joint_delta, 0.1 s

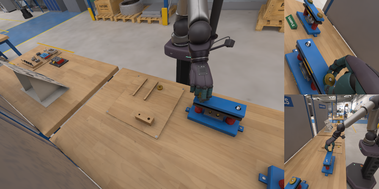R joints -36 19 -7 103 9 21 -9, 508 277 133, 0 0 -100, 86 52 0, 25, tips 15 27 124, 24 67 125, 5 66 125, -10 40 63, -21 39 57. Torso joints 650. Base. Camera 905 339 575, -48 -48 -73, -56 81 -17

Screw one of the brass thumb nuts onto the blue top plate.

R315516316498416511728485t504534486i497484495m500485493r500500498l501501498 B500500500
